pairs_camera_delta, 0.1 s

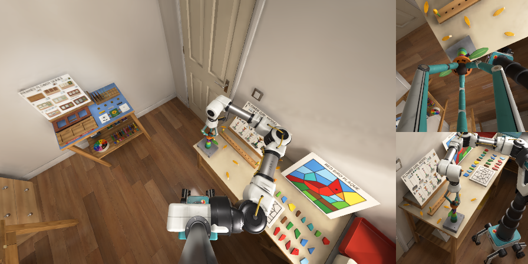R 91 15 999, 0 49 87, -28 83 -47, 22, tips 0 -17 198, 14 8 198, -17 10 199. Base. Camera 1157, 0 -49 -87

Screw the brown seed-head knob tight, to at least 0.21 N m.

position x=-1 y=-1 z=-1 rotation rx=+0.0 ry=+2.2 rz=+3.9 grip=-15 thumb thumb_x=+0 thumb_y=+15 thumb_z=-5 index index_x=-27 index_y=-1 index_z=-9 middle middle_x=+21 middle_y=-24 middle_z=-11 | base forward=+0 left=+0 turn_left=+0.0
